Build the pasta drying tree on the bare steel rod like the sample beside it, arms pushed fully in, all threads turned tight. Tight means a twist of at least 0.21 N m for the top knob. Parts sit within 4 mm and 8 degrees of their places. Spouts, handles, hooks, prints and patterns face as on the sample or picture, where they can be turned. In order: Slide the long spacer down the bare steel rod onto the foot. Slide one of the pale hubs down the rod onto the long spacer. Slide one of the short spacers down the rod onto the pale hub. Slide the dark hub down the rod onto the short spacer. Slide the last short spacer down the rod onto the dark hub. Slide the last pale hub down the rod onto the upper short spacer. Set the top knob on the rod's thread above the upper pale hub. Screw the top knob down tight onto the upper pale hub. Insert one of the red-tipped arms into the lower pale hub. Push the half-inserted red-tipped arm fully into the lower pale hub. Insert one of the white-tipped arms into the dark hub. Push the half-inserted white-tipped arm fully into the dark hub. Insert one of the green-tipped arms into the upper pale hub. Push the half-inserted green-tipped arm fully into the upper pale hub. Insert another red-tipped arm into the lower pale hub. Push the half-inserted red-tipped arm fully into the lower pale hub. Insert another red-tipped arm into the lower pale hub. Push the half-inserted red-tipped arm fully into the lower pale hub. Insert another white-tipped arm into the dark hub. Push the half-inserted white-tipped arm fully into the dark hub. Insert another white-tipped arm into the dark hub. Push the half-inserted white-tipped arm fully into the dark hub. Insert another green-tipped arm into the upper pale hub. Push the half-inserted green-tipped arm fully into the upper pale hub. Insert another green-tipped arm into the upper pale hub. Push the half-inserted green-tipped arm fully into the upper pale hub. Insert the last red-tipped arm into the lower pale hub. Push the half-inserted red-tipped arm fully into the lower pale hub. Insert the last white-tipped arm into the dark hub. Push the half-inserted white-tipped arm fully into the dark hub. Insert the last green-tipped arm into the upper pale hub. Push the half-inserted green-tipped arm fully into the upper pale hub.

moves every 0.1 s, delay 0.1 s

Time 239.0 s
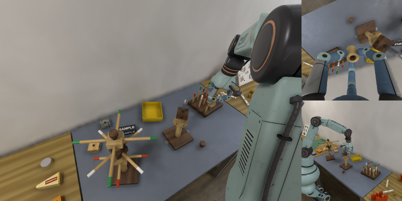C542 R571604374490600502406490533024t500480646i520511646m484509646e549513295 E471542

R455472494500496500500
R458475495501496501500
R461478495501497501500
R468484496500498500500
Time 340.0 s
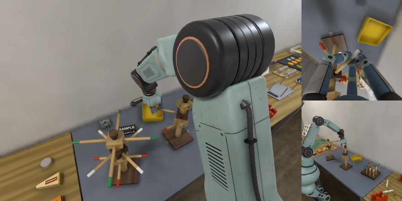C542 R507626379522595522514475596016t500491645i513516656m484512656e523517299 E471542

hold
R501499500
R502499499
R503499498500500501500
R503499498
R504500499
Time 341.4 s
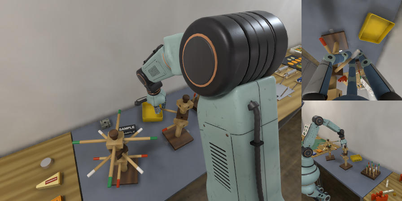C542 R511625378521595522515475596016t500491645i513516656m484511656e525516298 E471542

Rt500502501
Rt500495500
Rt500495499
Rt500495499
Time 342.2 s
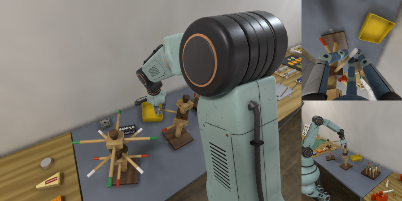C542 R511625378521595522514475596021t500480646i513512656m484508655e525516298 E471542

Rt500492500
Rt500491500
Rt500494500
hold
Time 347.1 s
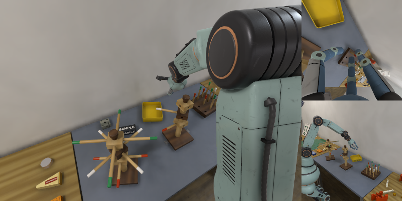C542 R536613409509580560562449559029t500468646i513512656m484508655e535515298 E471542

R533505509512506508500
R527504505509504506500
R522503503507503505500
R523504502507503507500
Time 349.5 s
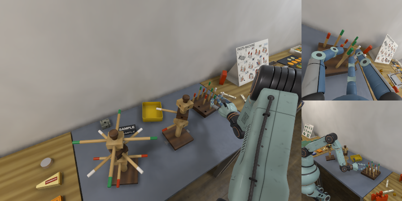C542 R603639411491513599599492510029t500468646i513512656m484508655e583551327 E471542

R502509506
R502513509500500501500
R502516512
R500515513
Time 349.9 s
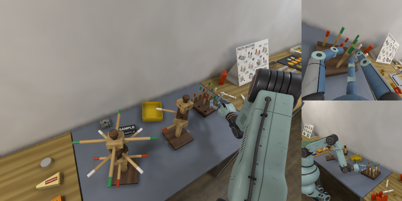C542 R604644414491512599599492510029t500468646i513512656m484508655e584555329 E471542

R497513513
R497509509
R498505505
R499502502
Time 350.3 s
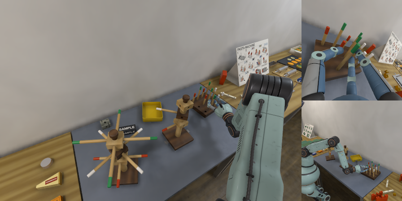C542 R603649419491512599599492510029t500468646i513512656m484508655e584561332 E471542

R499501501
hold
hold
Rt500513497
Rt500506502
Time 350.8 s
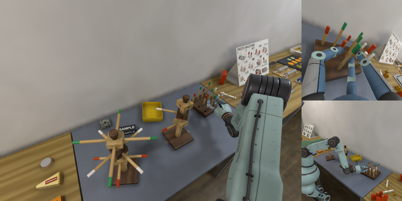C542 R603649419491513599599492510029t500468646i513512656m484508655e584561332 E471542

Rt500506502
Rt500506501
Rt500508500
Rt500507500
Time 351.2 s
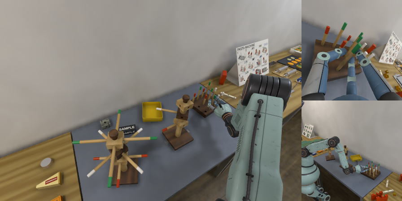C542 R603649419491513599599492510022t500478647i513512656m484508655e584561332 E471542

Rt500506500
Rt500507499
Rt500508499
Rt500508498
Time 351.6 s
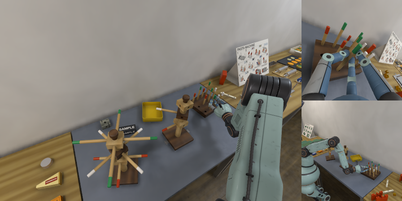C542 R603649419491512599599492510017t500486647i513512656m484509655e584561332 E471542

Rt500509498
Rt500510497
R500499500t500509496
R501494500t500508495
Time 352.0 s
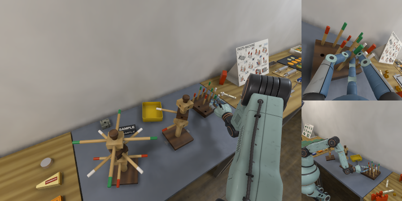C542 R603649419491512599599492510016t500491648i513515656m484512656e584561332 E471542

R501487500
R500477501499499499500
R497468501499499498500
R489463500498498495500
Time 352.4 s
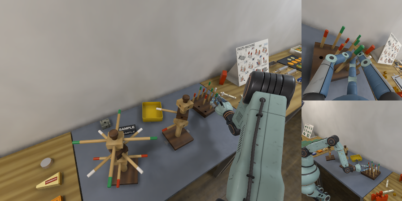C542 R603643420490513599599492511016t500492646i513517656m484512656e582557331 E471542

R478463500497496491500
R469463500496495487500
R462464499495494484500
R460467497494494484500
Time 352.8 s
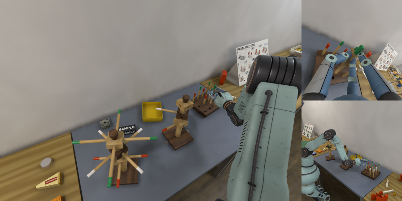C542 R594627420487518597597480516016t500492646i513517656m484513656e574541324 E471542

R459470496494493484500
R457471496494493483500
R458474495494493483500
R457475494495493484500
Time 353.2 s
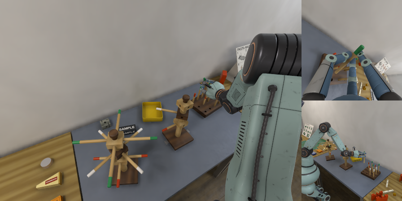C542 R577614418485530594587459528016t500492646i513517656m484513656e560526314 E471542

R457476493495493484500
R456479491495493484500
R456480489495493484500
R456483487495492483500
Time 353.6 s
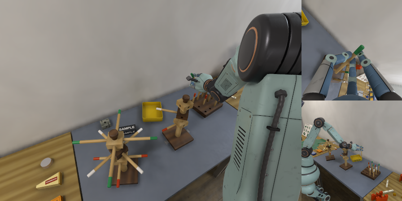C542 R558604415484541590571441539016t500492646i513517656m484513656e548516301 E471542

R457485486495492483500
R458488483495492484500
R458491480495491485500
R459495477495490485500
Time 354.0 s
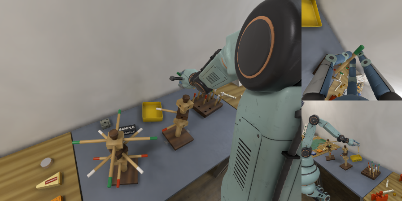C542 R539598408486551585549429551016t500492646i513517656m484513656e540510289 E471542

R461498475494489486500
R462501473494489486500
R464504471494489486500
R465506469494488487500
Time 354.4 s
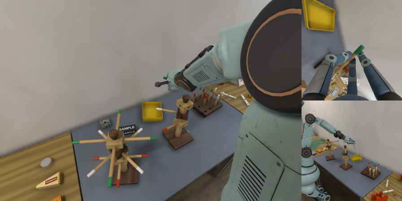C542 R522597398486561578524426562016t500492646i513517656m484513656e537507279 E471542

R468507469494488488500
R470509467493487488500
R472510466492487488500
R476509466492487489500
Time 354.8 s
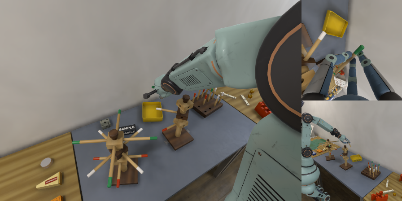C542 R509599384486570570498429571016t500492646i513517656m484513656e537505271 E471542

R480509466492487490500
R485509465491486490500
R489509465490487489500
R496509465490487489500
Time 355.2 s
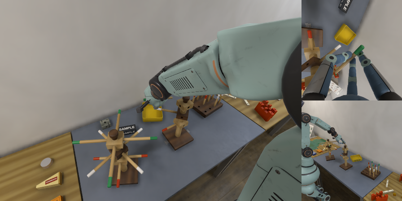C542 R500603369486580558473441576016t500492646i513517656m484513656e539504266 E471542

R502509465491488490500
R508507470491489491500
R513506477492491492500
R517504489495494494500
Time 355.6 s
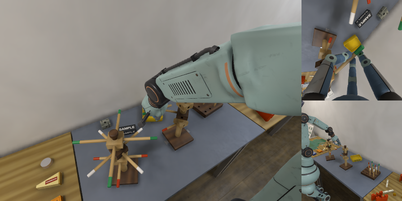C542 R501607354490589544451457576016t500492646i513517656m484513656e541504261 E471542

R518502499497497496500
R514501503
R509500504
R505500503
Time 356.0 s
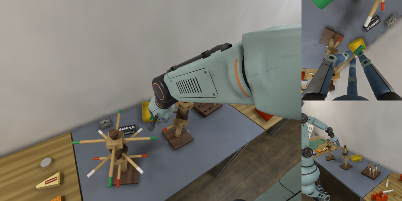C542 R508608351492592539444464575016t500492646i513517656m484513656e542503259 E471542

hold
R500500500
hold
hold
R501500500
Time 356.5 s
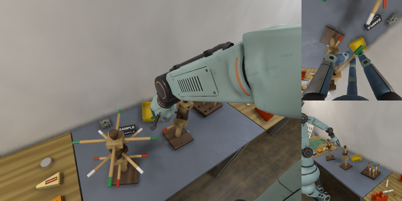C542 R509608352493592539444464575016t500492646i513517656m484513656e542503260 E471542

R503499500
R504499500500500499500
R504499501501499499500
R504500503
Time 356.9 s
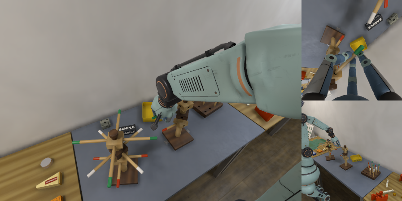C542 R510608352493592539444464574016t500492646i513517656m484513656e542503259 E471542

R504501503
R504501503
R504499504
R503498505
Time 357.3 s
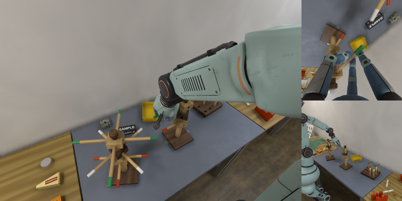C542 R512608353493592540443464574017t500492646i513517656m485513656e541503259 E471542

R502498506
hold
hold
hold
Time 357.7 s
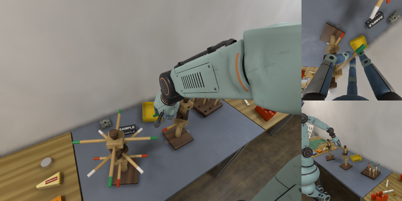C542 R512607355493592539443464574017t500492646i515518656m485512656e541504260 E471542

Rt500495499
hold
Rt500495499
Rt500495499
Rt500495499i500498500m501498500
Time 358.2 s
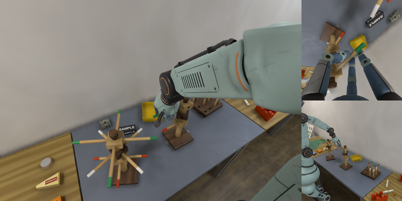C542 R512607355493592540443464574018t500487645i514514656m485510656e541504260 E471542

Rt500493500
Rt500490501
hold
hold
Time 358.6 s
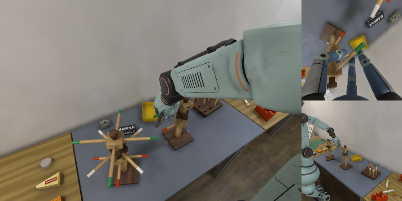C542 R512607355493592540443464574025t500477645i514514656m485509656e541504260 E471542

R499500501t500497501
R496499500t500497501
R486499495t500498500
R476499489
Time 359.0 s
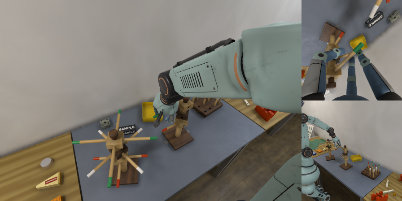C542 R511607355493592540443464574026t500472646i514513656m485508656e541504260 E471542

R477500489t500498500
R488500494
hold
Rt500499500
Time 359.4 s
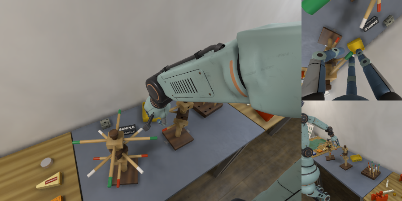C542 R504607351493591540443464574028t500470646i514513656m485508656e542504260 E471542

R498500499
R490500495
R485500492
R490501494
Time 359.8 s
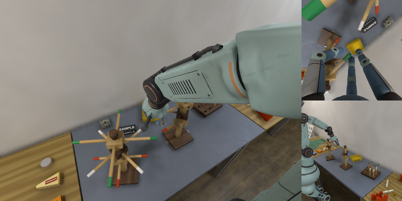C542 R501607350493591540443464574028t500470646i514513656m485508656e542504260 E471542

hold
R500500500
hold
R499500501
R498499503499502501500
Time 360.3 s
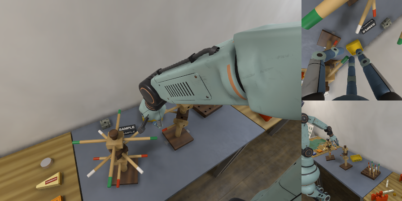C542 R499607349493592540443464574028t500470646i514513656m485508656e542504261 E471542

R497498506499505502500
R496496510500508503500
R495496511500509504500
R497497509499507503500
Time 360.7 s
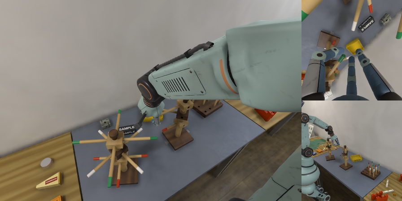C542 R498606352493592540451462579028t500470646i514513656m485508656e541504263 E471542

R501498508500504502500
R507499506
R510500505
R510500505500500500500t500499500
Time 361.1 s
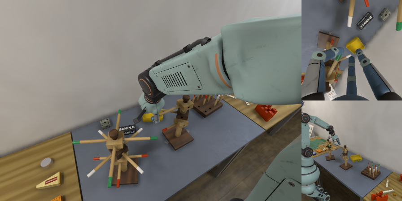C542 R499605355493592540456461581028t500470646i514513656m485508656e540504264 E471542

R511500506
R511500506t500499500
hold
hold
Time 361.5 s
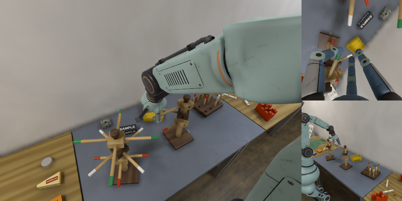C542 R500605356493592539459462582030t500467646i514513656m485508656e541504265 E471542

hold
R510500507
R512500509
R513500510t500501500
R513500510
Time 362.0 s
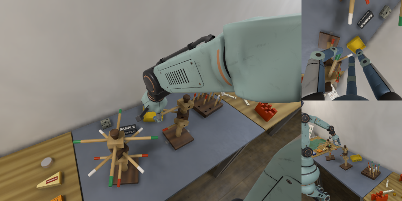C542 R501605357493592539459462583030t500467646i514513656m485508656e541504265 E471542

R513499510
R513499510
hold
Rt500501500
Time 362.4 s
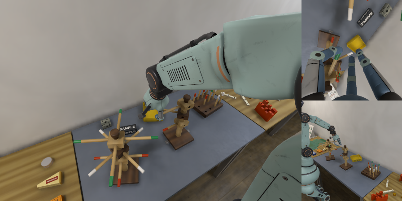C542 R503605359492592539460462583031t500466646i514513656m485508656e541504266 E471542

hold
R512501507
hold
R508501504
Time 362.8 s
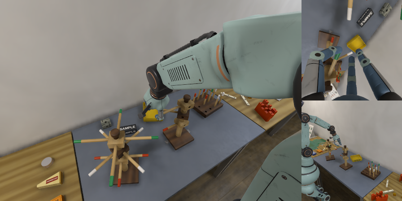C542 R503605359492592539461461583031t500465646i514513656m485508656e541504266 E471542

R502500500t500501500
R495498495
R489495490t500501500
R489489489501499500500
